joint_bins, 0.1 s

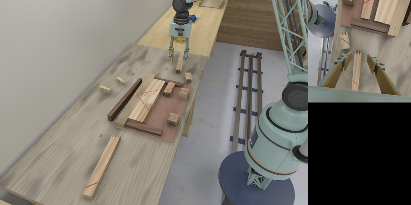R joints 20 26 110 2 44 -116, 671 -230 102, -1 2 -100, 100 8 0, 65. Torso joints 9. Base. Camera 412 946 786, 25 -71 -66, -94 -34 0

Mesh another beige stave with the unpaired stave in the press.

135 130 124 128 128 119 94 128 128 128 128
